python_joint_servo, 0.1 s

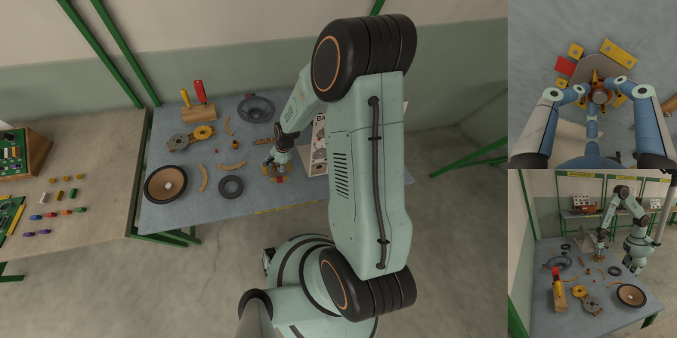R joints -6 39 117 -3 19 4, 428 46 45, 1 -1 -100, 100 9 0, 29, tips 0 -12 146, 25 14 146, -24 13 146. Torso joints 317. Base. Camera 34 203 751, 48 -5 -87, -10 -99 0
arm.servo_j([-0.109, 0.685, 2.038, -0.045, 0.338, 0.065])
arm.gripper.move(0.029)
arm.move_thumb(0.000, -0.012, 0.146)
arm.move_index(0.025, 0.014, 0.146)
arm.move_middle(-0.024, 0.013, 0.146)
torso.move(0.317)
base.move(0.000, 0.000, 0.000)

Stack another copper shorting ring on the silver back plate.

arm.servo_j([-0.108, 0.697, 2.036, -0.046, 0.326, 0.067])
arm.gripper.move(0.014)
arm.move_thumb(0.000, -0.008, 0.143)
arm.move_index(0.015, 0.010, 0.143)
arm.move_middle(-0.015, 0.010, 0.143)
